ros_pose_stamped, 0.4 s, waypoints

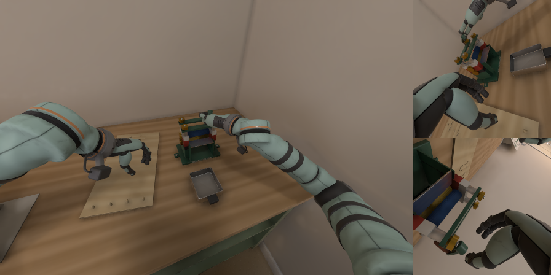R 607 -167 208, 93 -23 -29, 27 96 11, 37, tips 13 14 105, 20 64 106, 6 65 105. L 459 85 162, 0 0 -100, -76 65 0, 30, tips 12 -18 105, 20 -61 105, 5 -61 105. Base. Camera 174 -23 475, 75 -22 -63, -24 -97 4
right_pose: {position: {x: 0.6067, y: -0.1671, z: 0.2081}, orientation: {x: 0.141, y: 0.789, z: -0.036, w: 0.596}}
right_gripper: {position: 0.0374}
right_thumb: {thumb_x: 0.0128, thumb_y: 0.0142, thumb_z: 0.1046}
right_index: {index_x: 0.0203, index_y: 0.0639, index_z: 0.1057}
right_middle: {middle_x: 0.0057, middle_y: 0.0647, middle_z: 0.1050}
left_pose: {position: {x: 0.4594, y: 0.0853, z: 0.1618}, orientation: {x: 0.421, y: -0.907, z: 0.001, w: 0.000}}
left_gripper: {position: 0.0301}
left_thumb: {thumb_x: 0.0122, thumb_y: -0.0179, thumb_z: 0.1048}
left_index: {index_x: 0.0204, index_y: -0.0608, index_z: 0.1051}
left_middle: {middle_x: 0.0051, middle_y: -0.0606, middle_z: 0.1054}
base: {forward: 0.0000, left: 0.0000, turn_left: 0.000}

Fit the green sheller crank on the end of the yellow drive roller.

right_pose: {position: {x: 0.6102, y: -0.1596, z: 0.2022}, orientation: {x: 0.111, y: 0.770, z: -0.050, w: 0.626}}
right_gripper: {position: 0.0378}
right_thumb: {thumb_x: 0.0130, thumb_y: 0.0143, thumb_z: 0.1046}
right_index: {index_x: 0.0202, index_y: 0.0645, index_z: 0.1054}
right_middle: {middle_x: 0.0057, middle_y: 0.0647, middle_z: 0.1049}
left_pose: {position: {x: 0.4595, y: 0.0852, z: 0.1618}, orientation: {x: 0.421, y: -0.907, z: 0.001, w: 0.000}}
left_gripper: {position: 0.0299}
left_thumb: {thumb_x: 0.0123, thumb_y: -0.0186, thumb_z: 0.1048}
left_middle: {middle_x: 0.0050, middle_y: -0.0601, middle_z: 0.1054}
base: {forward: 0.0000, left: 0.0001, turn_left: 0.000}
